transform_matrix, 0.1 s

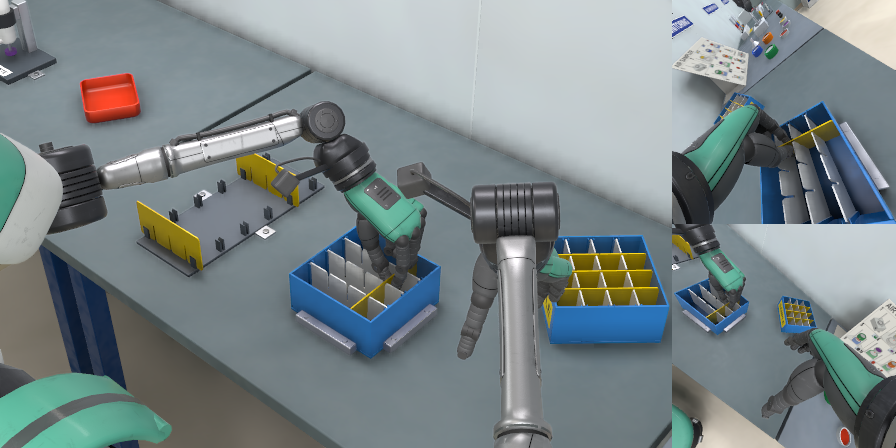R 521 -263 1026, -15 11 -98, 98 18 -13, 96, tips 15 -12 123, 21 106 124, 4 106 125, -13 107 122, -28 104 102. L 640 -35 870, 1 -7 -100, -10 99 -7, 0, tips 15 -41 124, 17 -56 126, 7 -45 62, -10 -43 56, -22 -42 51. Base. Camera -129 -658 1739, 57 54 -62, 67 -74 -2
right matrix: -0.163 0.975 -0.150 0.521 0.977 0.181 0.112 -0.263 0.137 -0.128 -0.982 1.026; gripper: 0.096; thumb: 0.015 -0.012 0.123; index: 0.021 0.106 0.124; middle: 0.004 0.106 0.125; ring: -0.013 0.107 0.122; little: -0.028 0.104 0.102
left matrix: -0.995 -0.103 0.010 0.640 -0.103 0.992 -0.072 -0.035 -0.002 -0.073 -0.997 0.870; gripper: 0.000; thumb: 0.015 -0.041 0.124; index: 0.017 -0.056 0.126; middle: 0.007 -0.045 0.062; ring: -0.010 -0.043 0.056; little: -0.022 -0.042 0.051
base: 0.000 0.000 0.000

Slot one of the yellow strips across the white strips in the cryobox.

right matrix: -0.163 0.975 -0.150 0.521 0.977 0.181 0.112 -0.263 0.136 -0.128 -0.982 1.026
left matrix: -0.995 -0.103 0.010 0.640 -0.103 0.992 -0.072 -0.035 -0.003 -0.073 -0.997 0.873; thumb: 0.015 -0.038 0.124; index: 0.017 -0.059 0.126; ring: -0.011 -0.042 0.056; little: -0.021 -0.041 0.051
